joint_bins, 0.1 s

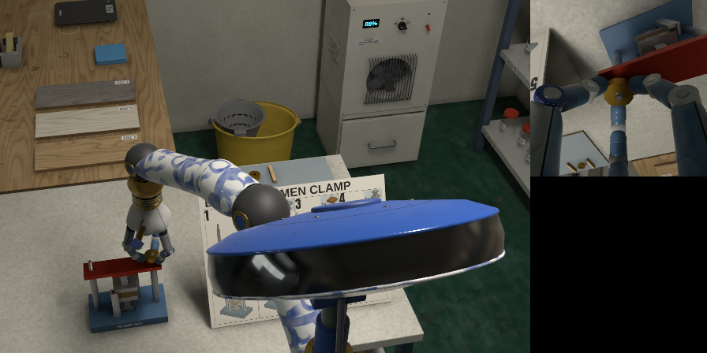R joints 4 38 14 73 -8 70 -6, 608 47 176, 1 1 -100, 96 28 1, 26, tips 0 -21 147, 18 10 146, -18 10 146. Torso joints 548. Base. Camera -457 548 1362, 61 -46 -64, -59 -81 2

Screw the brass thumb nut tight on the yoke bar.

122 128 118 127 134 129 168 20 128 128 128 128 128 128 128 128 128 128 128 128 128
